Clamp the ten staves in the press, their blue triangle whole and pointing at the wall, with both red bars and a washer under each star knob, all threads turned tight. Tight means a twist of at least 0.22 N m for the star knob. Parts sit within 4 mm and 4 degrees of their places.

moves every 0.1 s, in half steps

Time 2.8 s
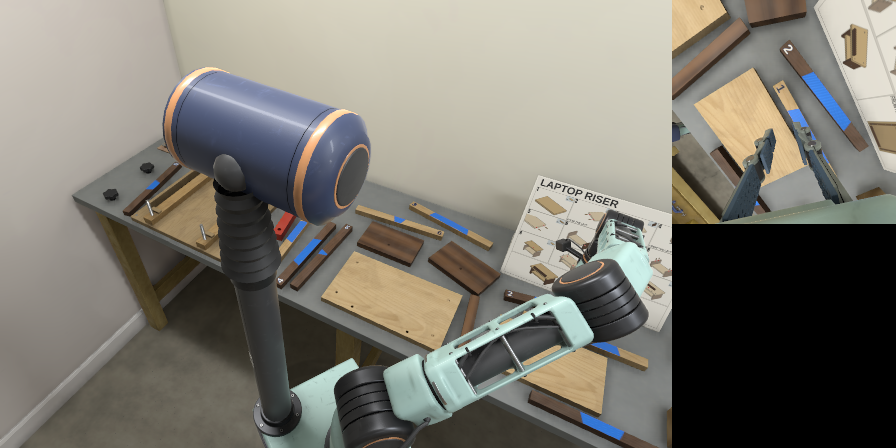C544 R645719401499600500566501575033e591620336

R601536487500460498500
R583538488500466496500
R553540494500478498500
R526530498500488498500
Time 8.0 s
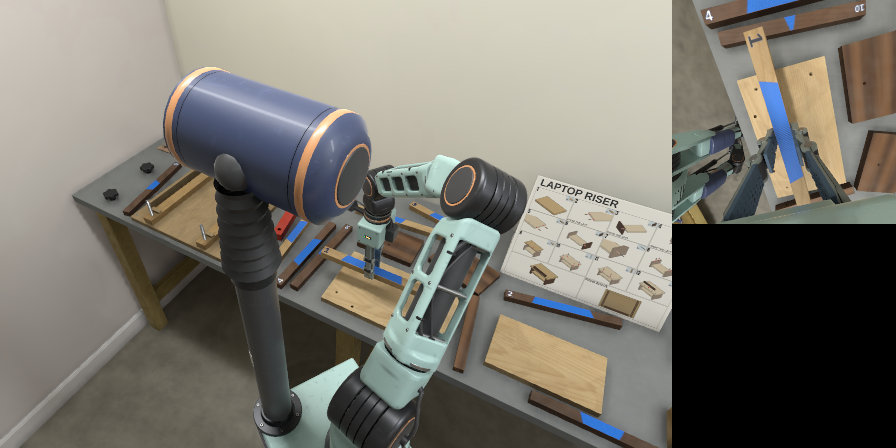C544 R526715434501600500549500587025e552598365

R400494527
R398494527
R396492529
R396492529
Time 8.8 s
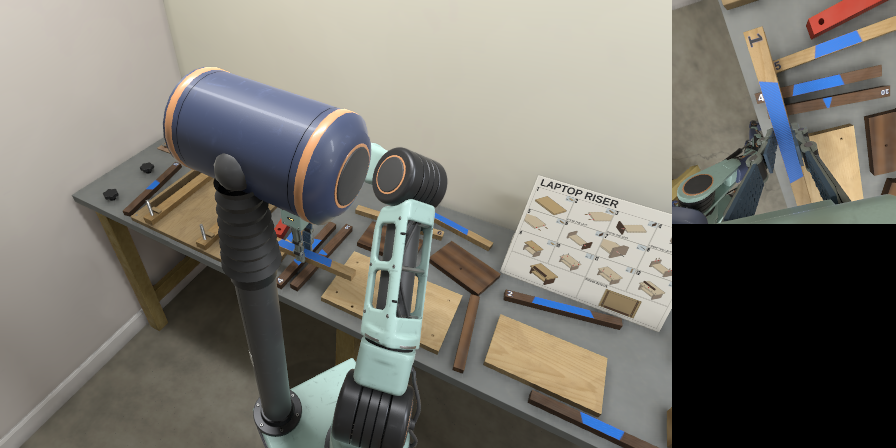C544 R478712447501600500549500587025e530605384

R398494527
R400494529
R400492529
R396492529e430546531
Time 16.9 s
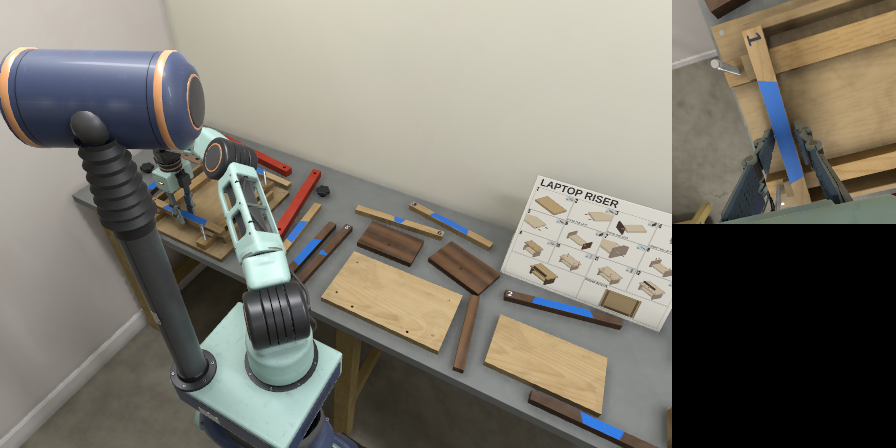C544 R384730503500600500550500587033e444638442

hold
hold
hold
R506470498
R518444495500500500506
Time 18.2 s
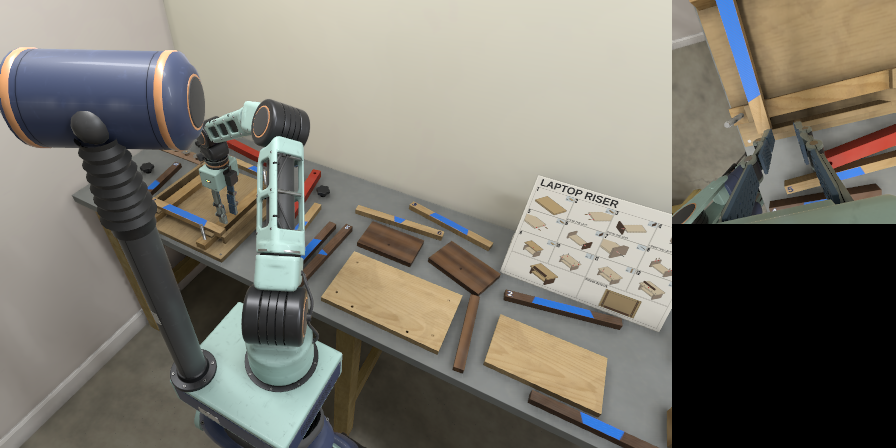C544 R424720492500600500547500588036e475610433

R606502470e569468467
R606502470500496500500
R608502470
R606502472498498500500
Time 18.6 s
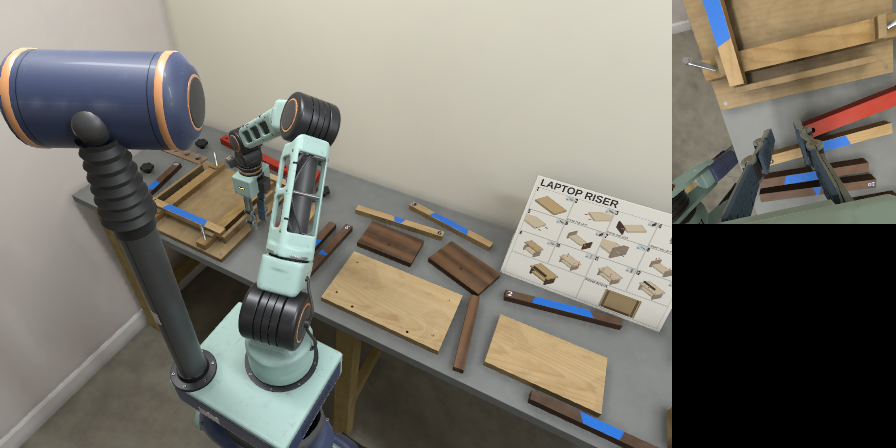C544 R447721486500600501545499589036e490603425

R606502472
R606502470498498498500
R606502470
R606502470500496500500
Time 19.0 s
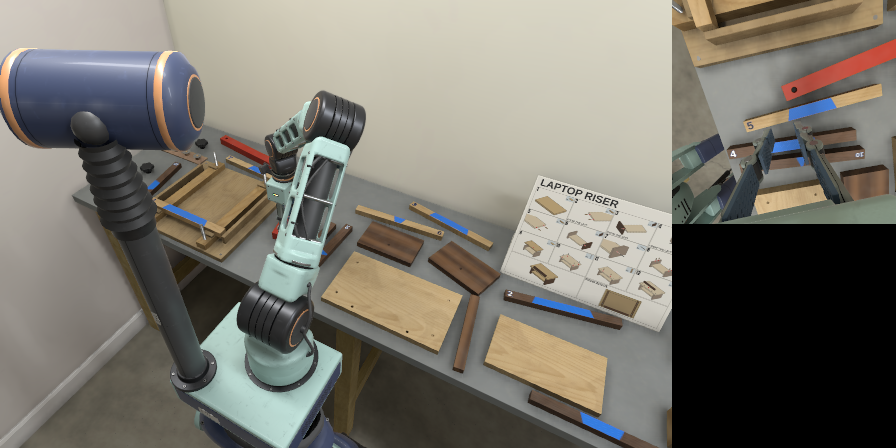C544 R470721480500600500544500590036e501598416

R606502470
R608502470e549494459
R604502471498498498500e547498463
R604502471
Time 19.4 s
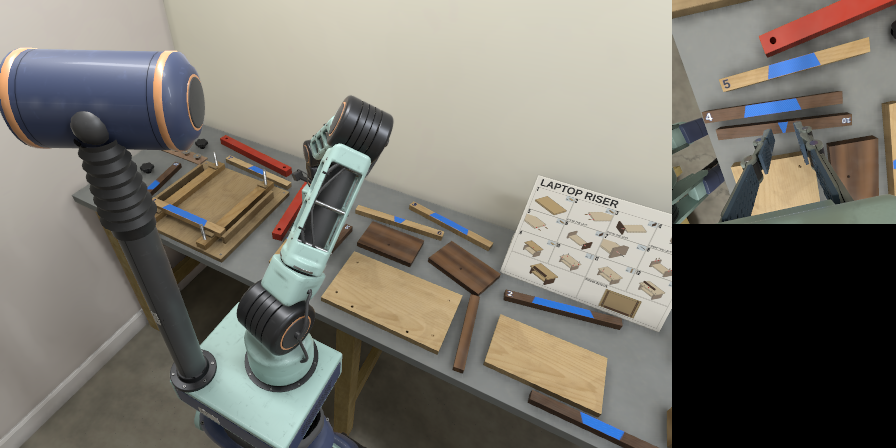C544 R491721474499600500543500590036e512597407

R604502471498498500500
R606502470500498500500
R606502470500498498500
R606502470500496498500
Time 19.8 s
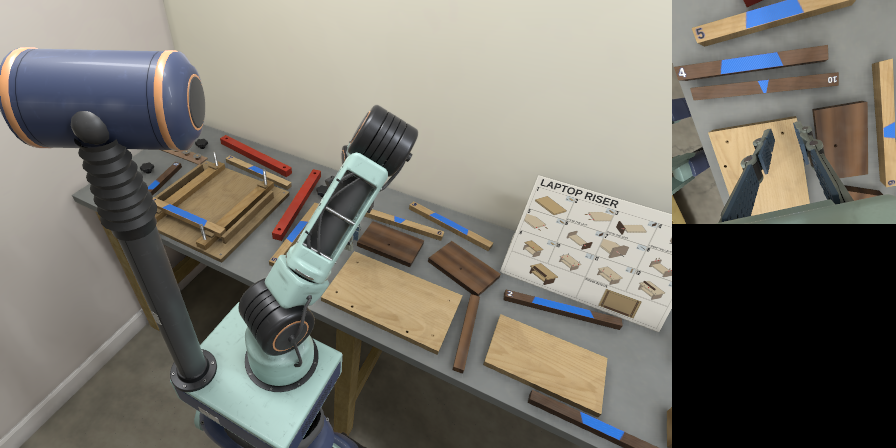C544 R514722468499600500541500591036e520597398

R606502472
R606502472
R606502472498498500500
R604504469e542522469
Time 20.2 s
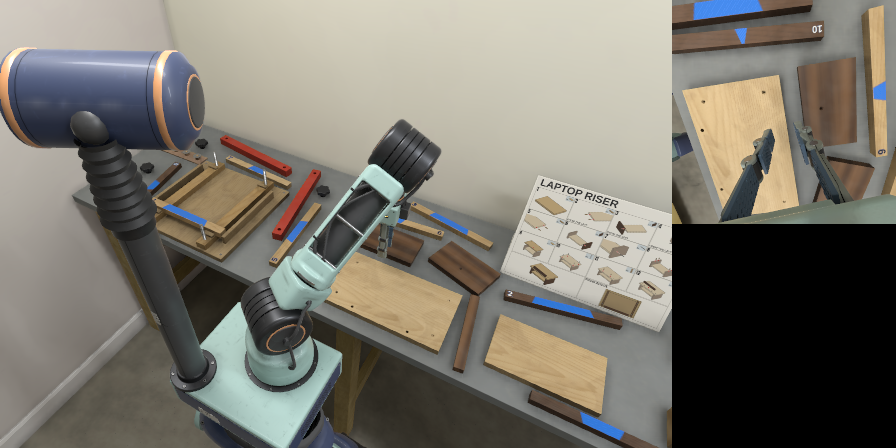C544 R538722462500600500539500592036e529600391

R606504470500498498500e542524469
R606502470500498498500
R604502471500498498500
R606502470500498498500
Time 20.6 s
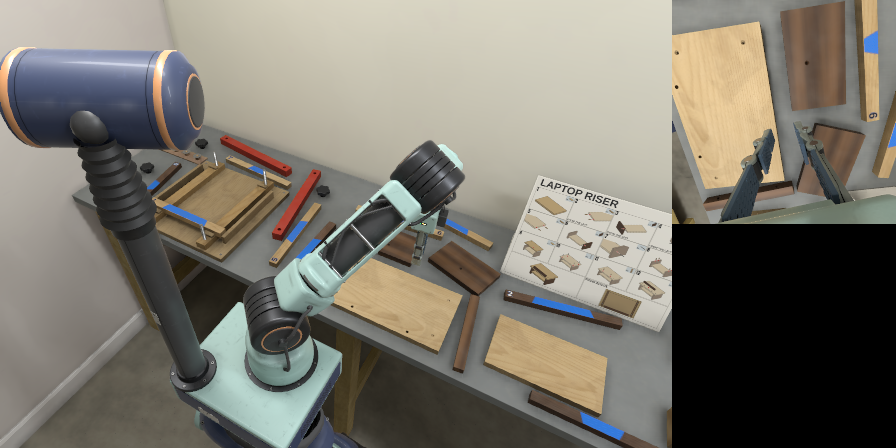C544 R564723454500600500537500593036e538606385

R606502470500496498500
R606502470
R606502472500498500500
R606502472
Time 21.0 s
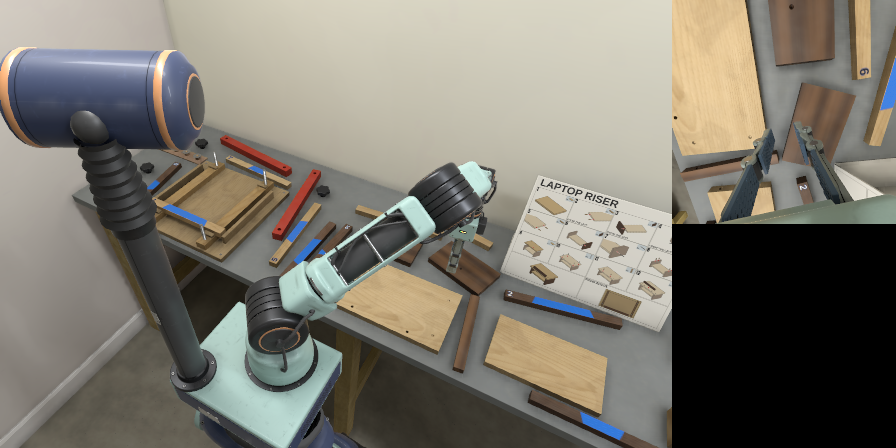C544 R587723448499600500535500594036e546614381

R606504472500498498500
R604504469
R604502469500498498500
R602502473
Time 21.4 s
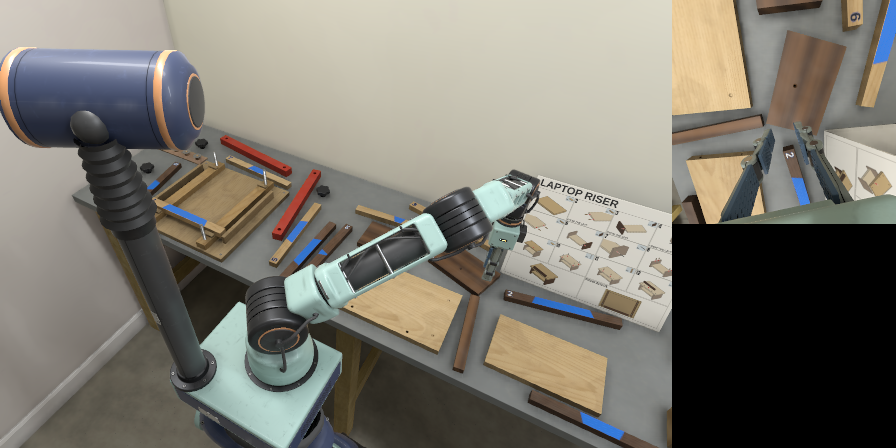C544 R610724441499600500534500594036e553626381

R588502478500498498500
R563502483
R535500490
R510500499
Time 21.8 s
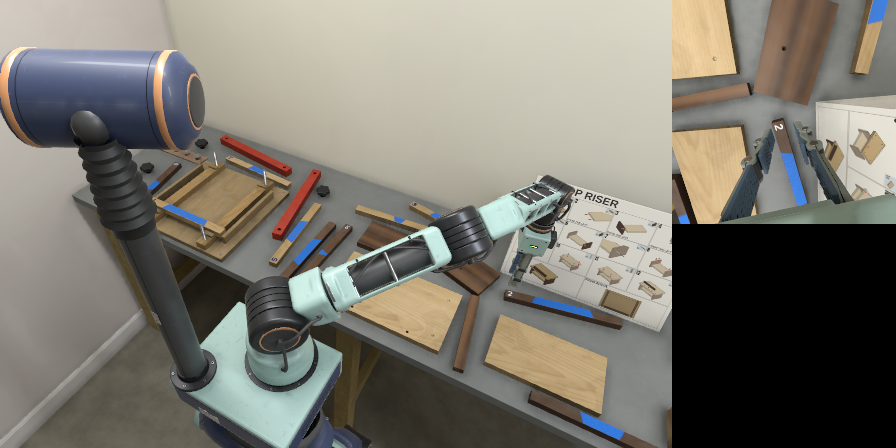C544 R625724437499600500533500594036e557637385

hold
hold
hold
B500496500
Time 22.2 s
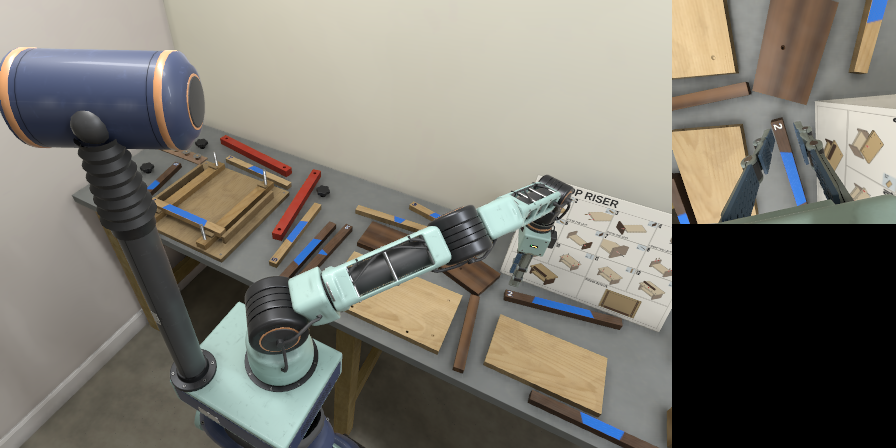C544 R625724438500600500533500594036e557637385

B500490500
B499484500
B499478500
B499472501
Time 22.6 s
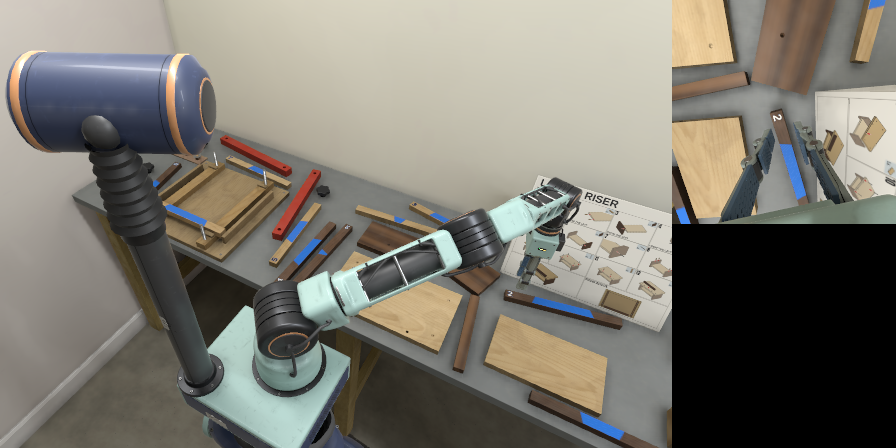C544 R630724434500600500533500594036e562637381

B500469501
B499467500
B499466500
B499466501
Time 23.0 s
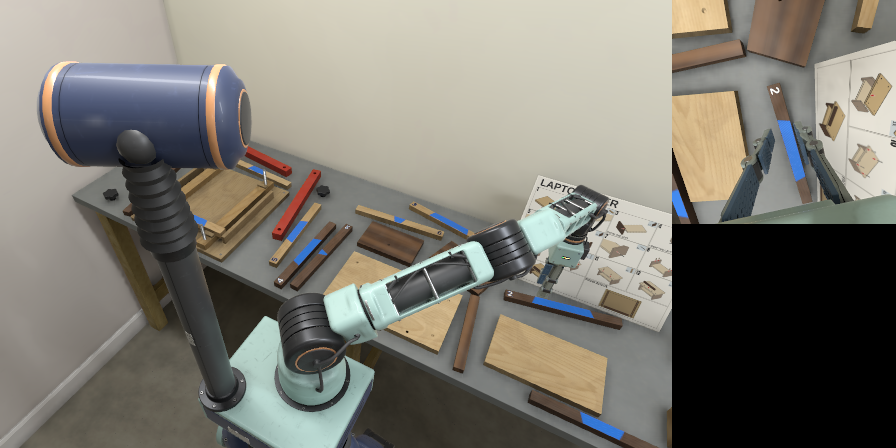C544 R643724427500600500533500594036e574637374

B499469501
B499471500
B500476500
B500482500
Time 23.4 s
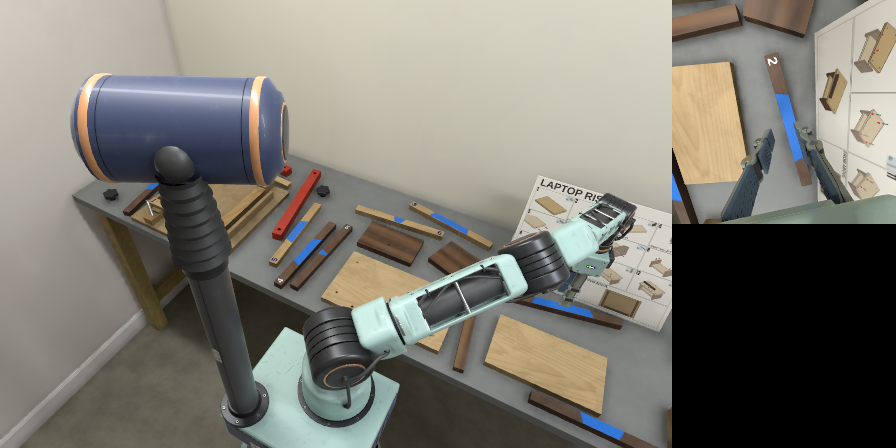C544 R654724421500600500533500594036e585637368

B500488500
hold
hold
hold
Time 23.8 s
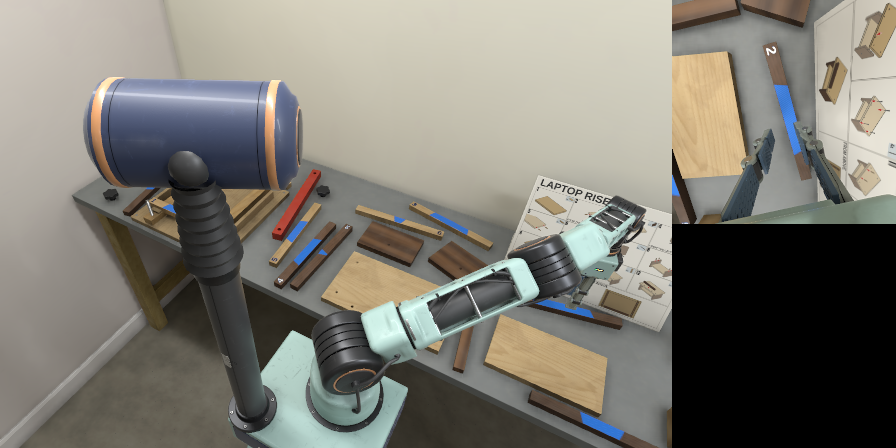C544 R656724419500600500533500594036e588637366

hold
hold
hold
R500518498
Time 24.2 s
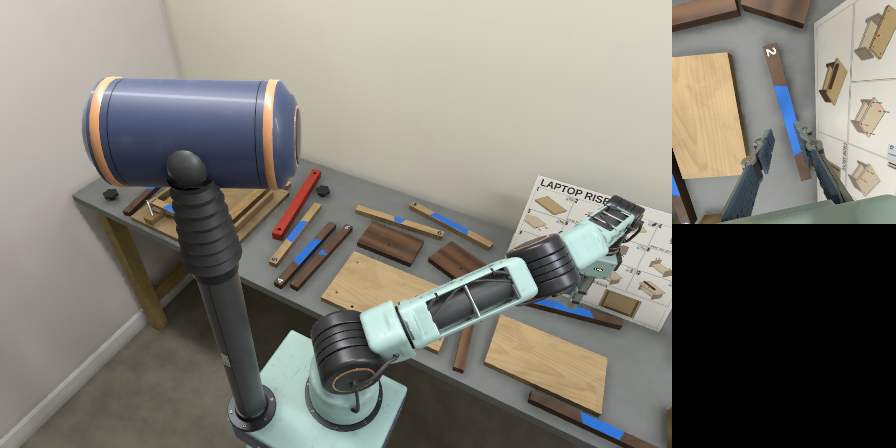C544 R656724420500600500533500594036e588637366

R500534498
R500530498
hold
R500502500
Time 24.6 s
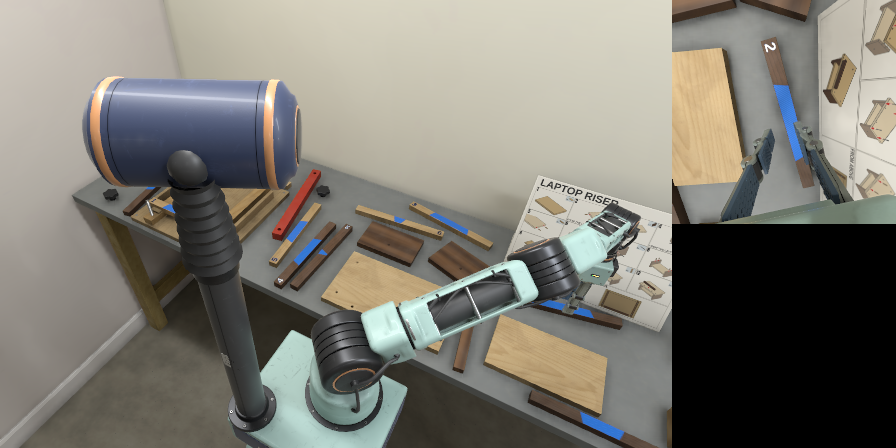C544 R656729419500600500533500594036e589639366

hold
hold
hold
R503514512
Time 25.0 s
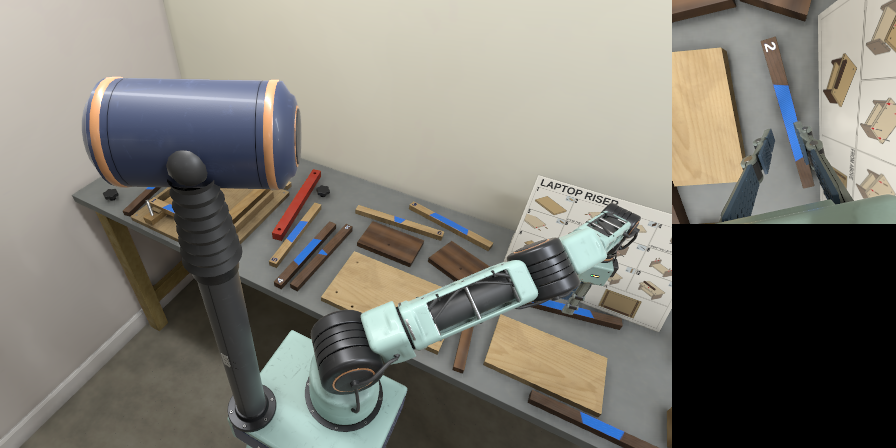C544 R656729419500600500533500594036e589639366

R508528523
R507534519
R503530508500498500500
R502528502
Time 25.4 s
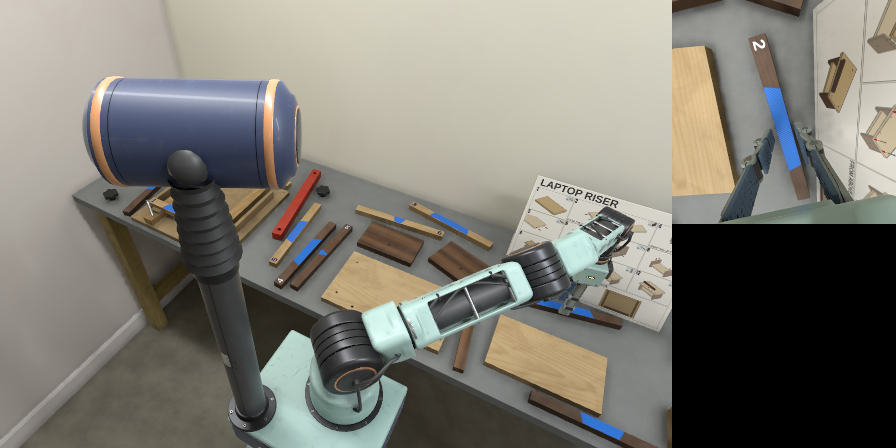C544 R657735423500600500533500594036e589646371

R502528502
R500518500
hold
hold
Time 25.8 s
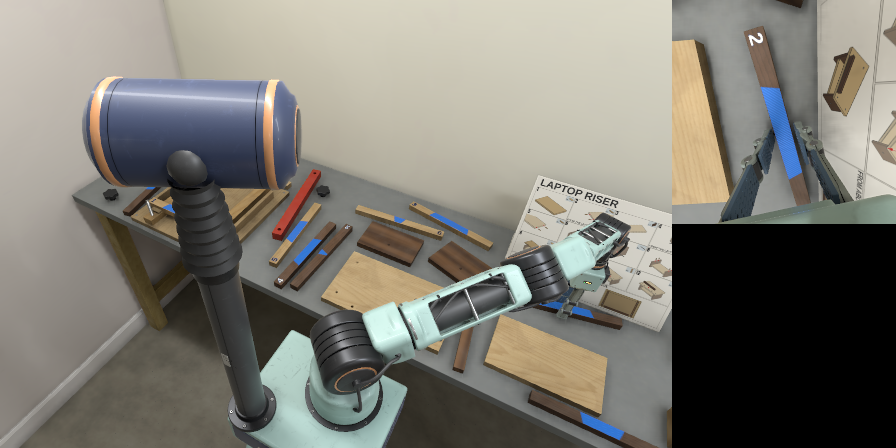C544 R657740423500600500532500595036e589648371

R500500500500500500479
hold
hold
hold
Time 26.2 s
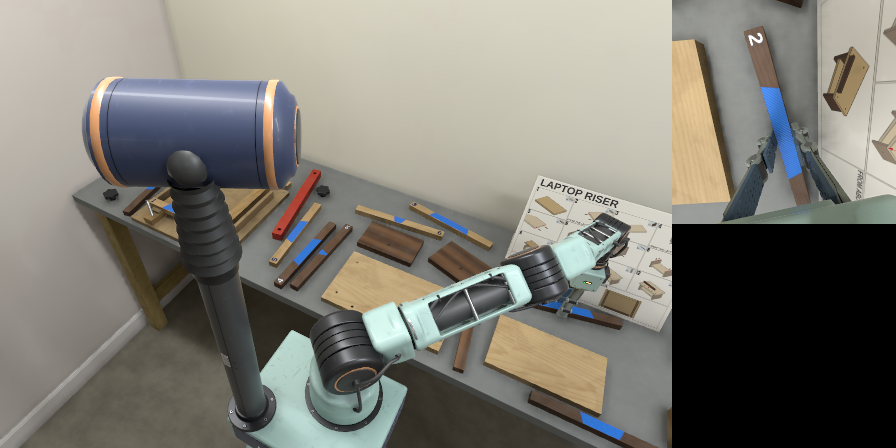C544 R657740423500600500532500595026e590648371

hold
hold
hold
hold
R500470500
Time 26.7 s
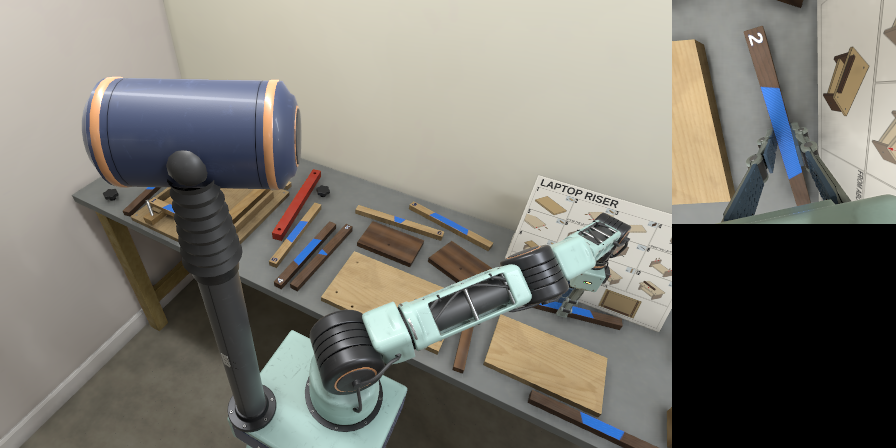C544 R657739423500600500532500595025e590648371

R498440502
R486418505
R467418510500502500500
R439440518
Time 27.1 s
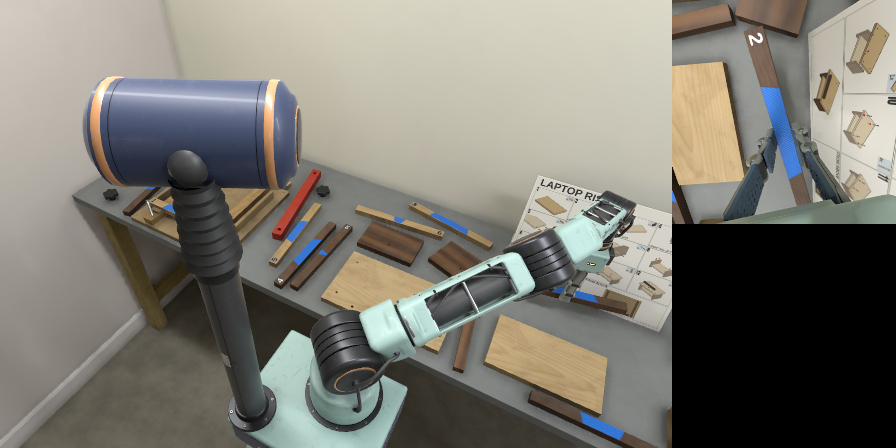C544 R652723424501600500533499594025e587636369

R412472526
R398492531500502502500e473432482
R398496531e473444490
R400498531500502502500e472452498
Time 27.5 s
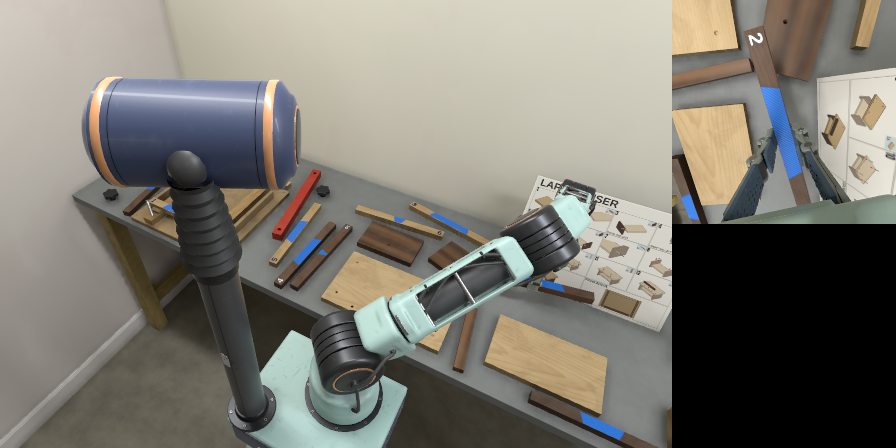C544 R634721430501600500534500594025e581621366

R397498533500504502500
R398498531
R398498531
R400498531500502502500
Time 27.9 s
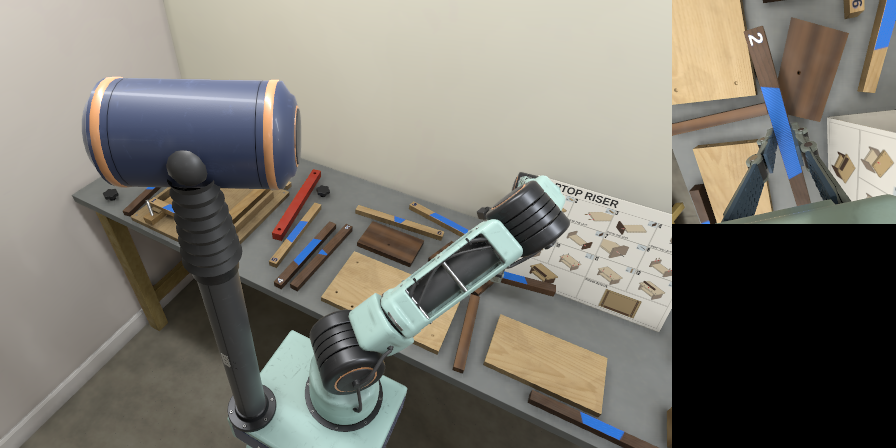C544 R608720437500600500536500593025e573611368

R399496533
R397496533500502500500
R397496533500502500500
R398498531500502502500
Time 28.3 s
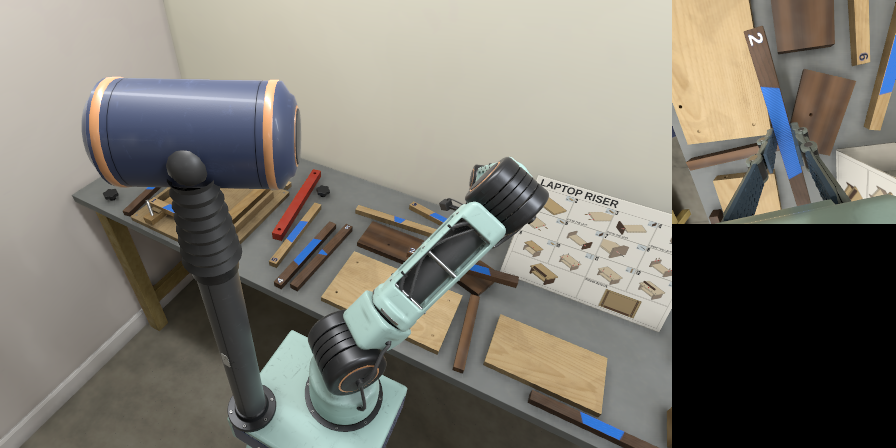C544 R588720443501600500537500593025e565604372

R402498529500502502500
R400498531
R400498531500502500500e468488526
R398498531500504500500
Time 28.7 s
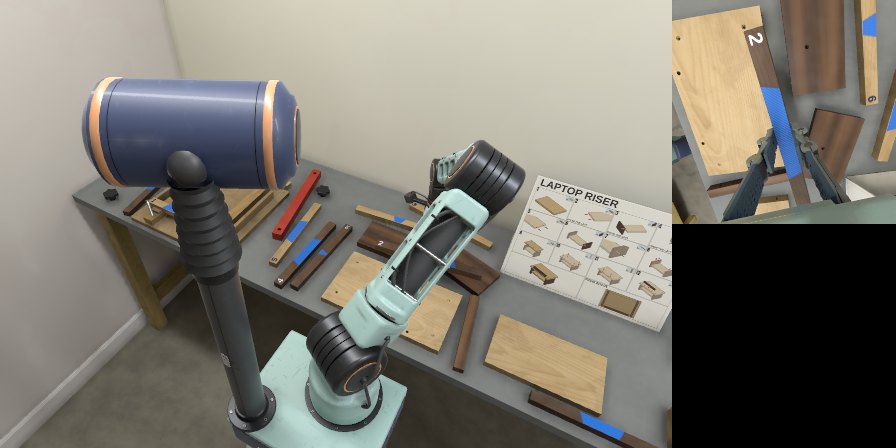C544 R564720451501600500539500592025e557600378

R400496531
R400496531502502502500
R400498531
R402498531500502502500
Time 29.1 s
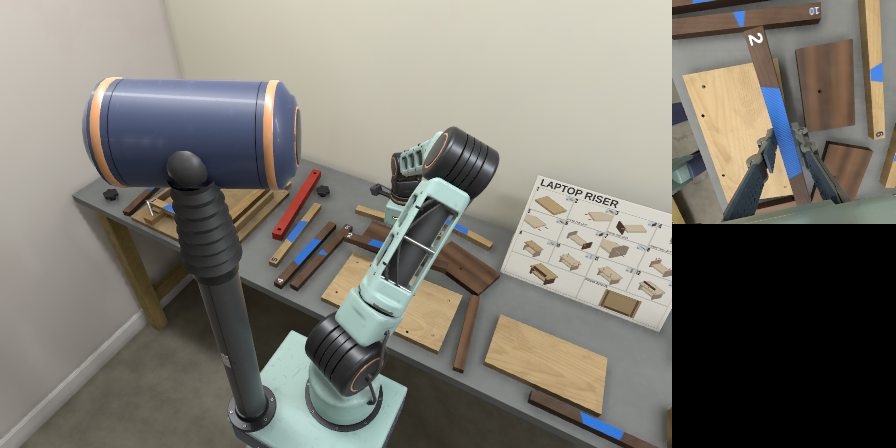C544 R541719457500600500541500591025e549598385

R399498533500502500500
R399498533500502500500
R398496531
R400498531500502502500
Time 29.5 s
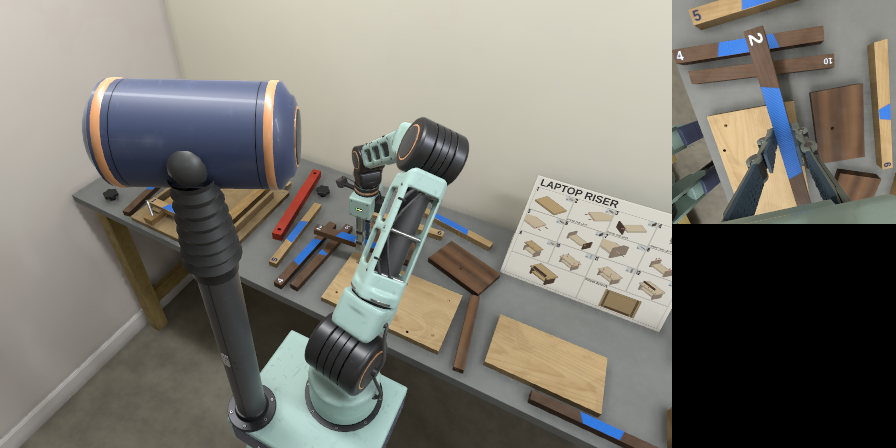C544 R519719464500600500542500591025e539598394

R400498531502504500500
R398498531e461514539
R400498531500502500500e463518539
R399498533500502502500
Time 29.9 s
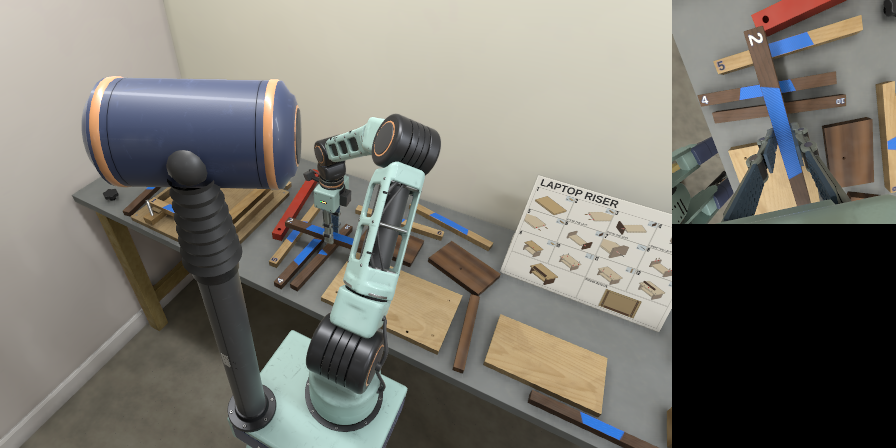C544 R497718471501600500544500590025e530602403

R397498533
R398498529502502500500
R400498531502504500500
R402498531
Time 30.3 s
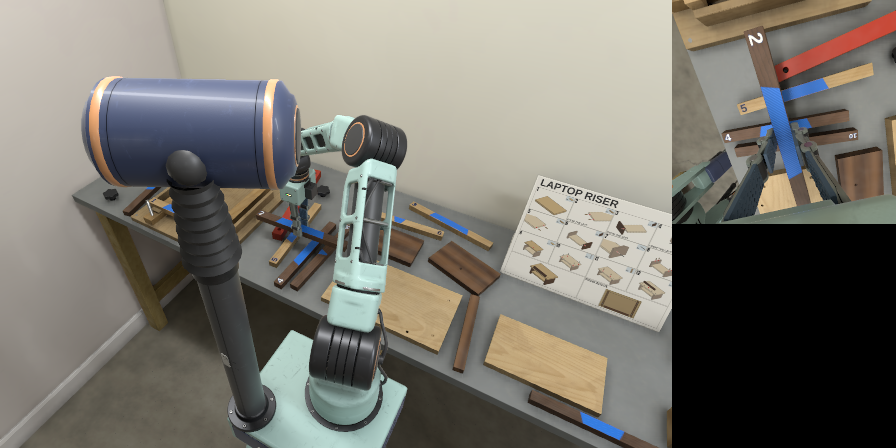C544 R474718477501600500546500589025e518607411

R400498531
R400498531502502502500
R400498531
R400498531502502500500
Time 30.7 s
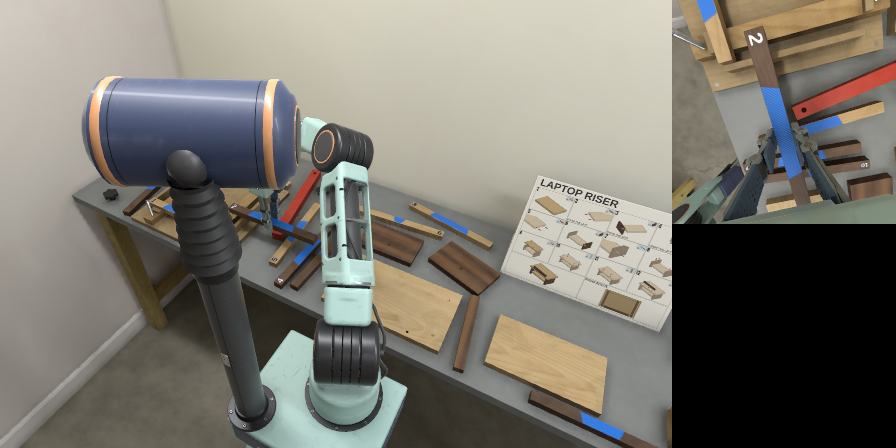C544 R455718483500600500547500588025e504615418

R398498531500502500500
R398498531502502500500
R402498531502504500500
R420498526
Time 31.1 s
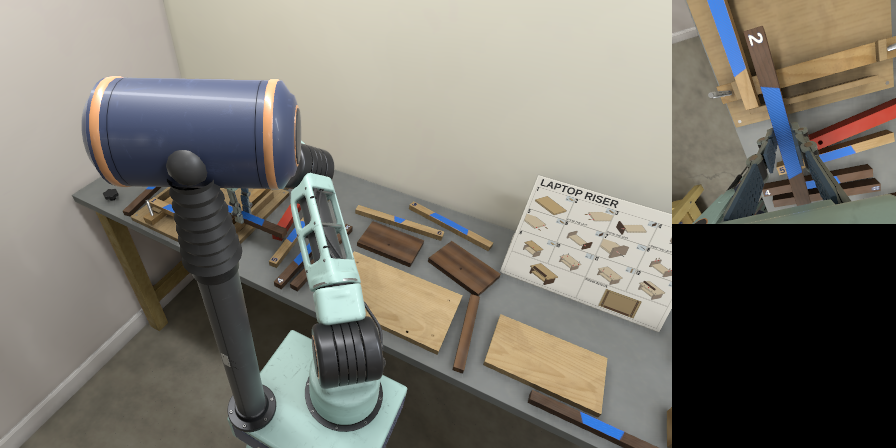C544 R430717490501600499549500587025e486628423

R438498520
R467498512
hold
hold
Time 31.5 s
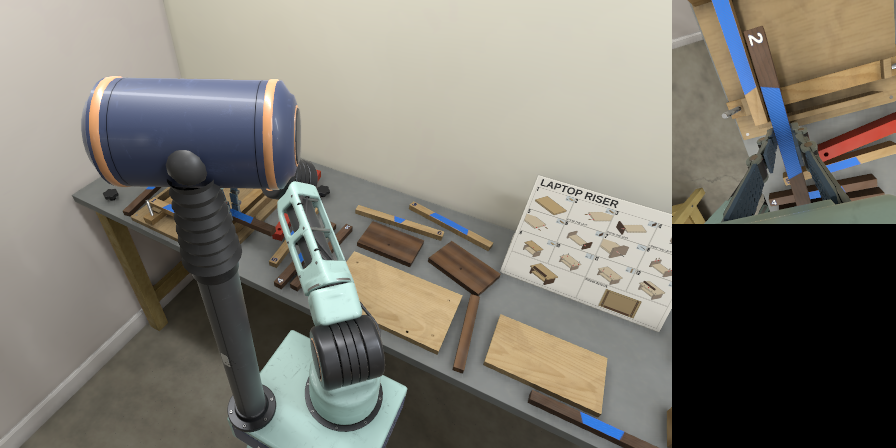C544 R424717492501600500549500587025e477635423

hold
hold
B500504500
B500509500
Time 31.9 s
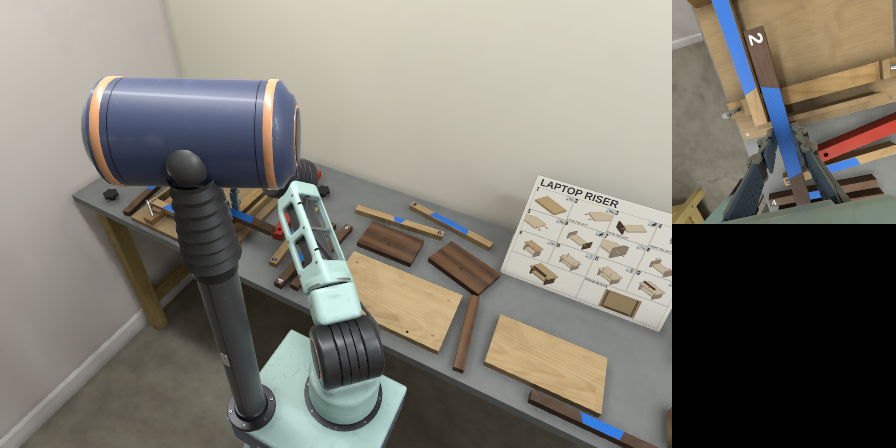C544 R424717493500600500549500587025e477634424

B500515500
R498500500 B500521500
B500527500
B500530500
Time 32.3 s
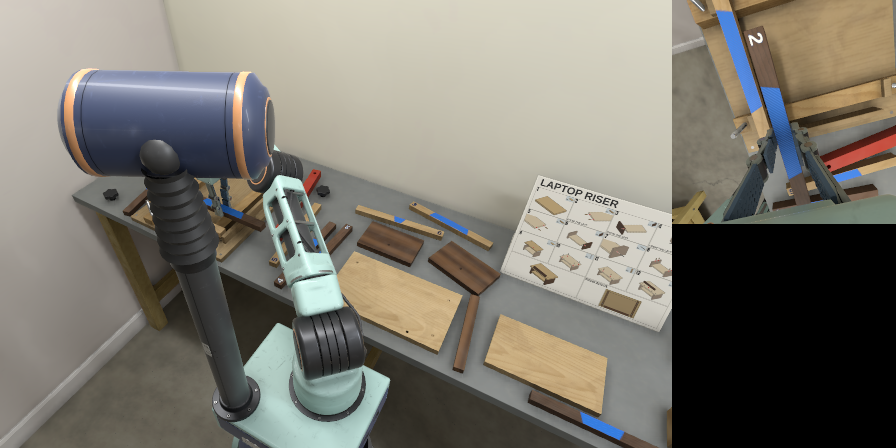C544 R415717497500600500549500587025e470634428

B500533500
B500534500
B500535500
B500534500
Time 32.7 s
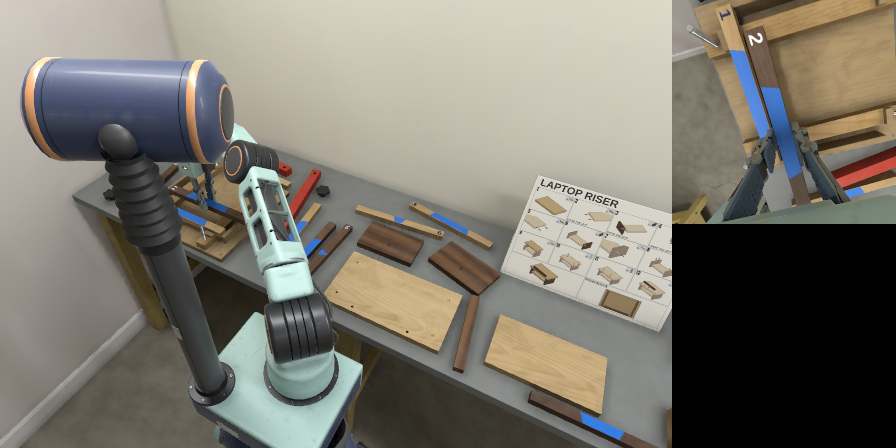C544 R403717504500600500549500587025e457635435

B500531500
B500528500
B500524500
B501519500
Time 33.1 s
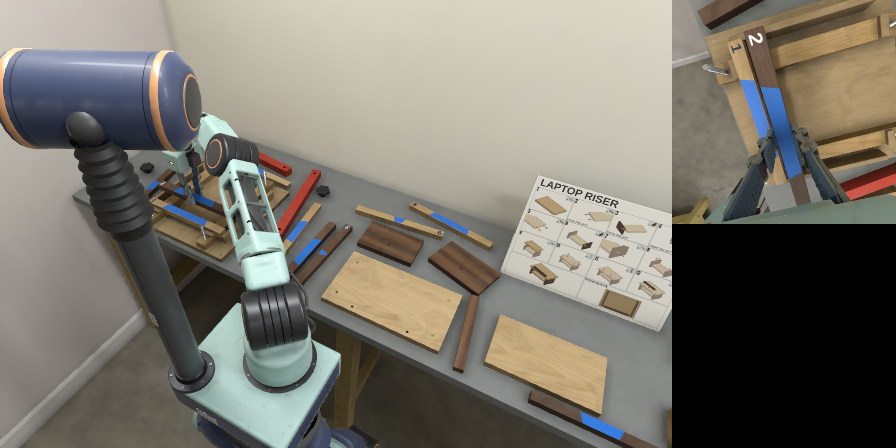C544 R392717510500600500549500587025e446635441

B501513500
B500507500
hold
hold
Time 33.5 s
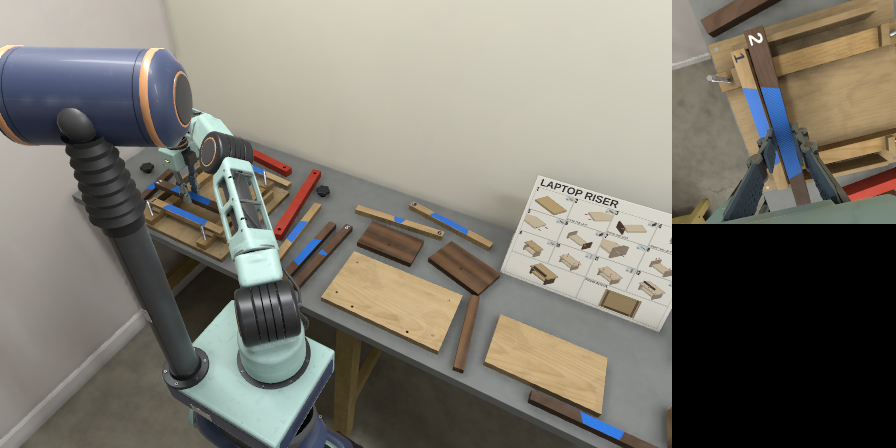C544 R389717512500600500549500587025e442635443

hold
hold
hold
R500512500
R500524500
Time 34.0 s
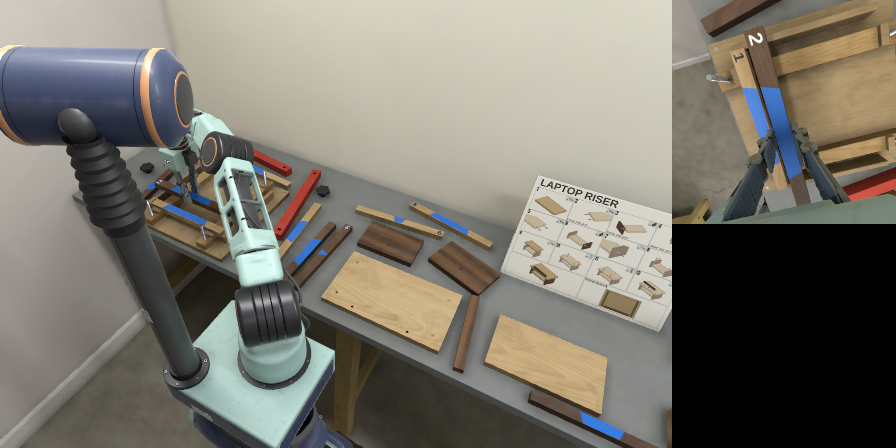C544 R389718512500600500549500587025e442635443

R498528500
R500522502
R500514500
R500508500
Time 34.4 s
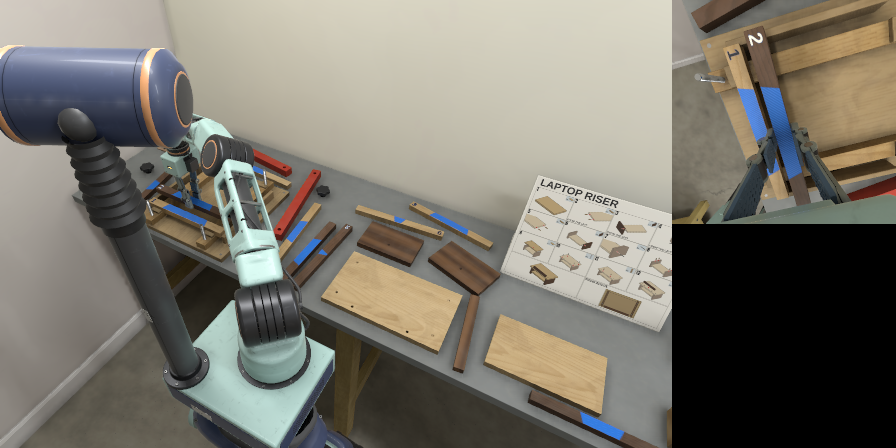C544 R389723512500600500549500587025e442637444

R500504500
hold
hold
hold
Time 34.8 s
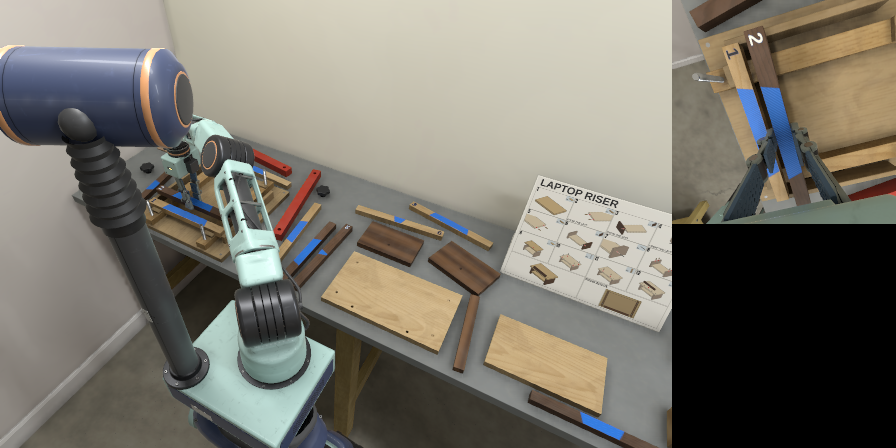C544 R389724512500600500549500587025e442637444

R500510500
R500520500
R500522500
R500516500
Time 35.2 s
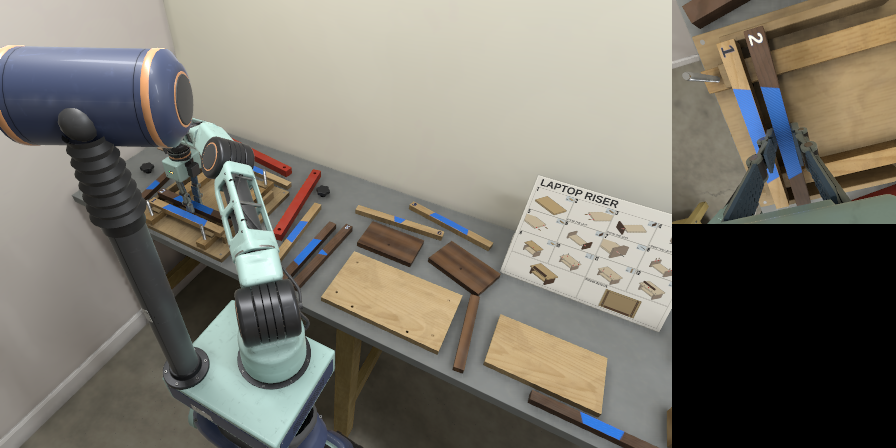C544 R389727512500600500549500587025e442639444

R500516500
R500516500
hold
R500502500
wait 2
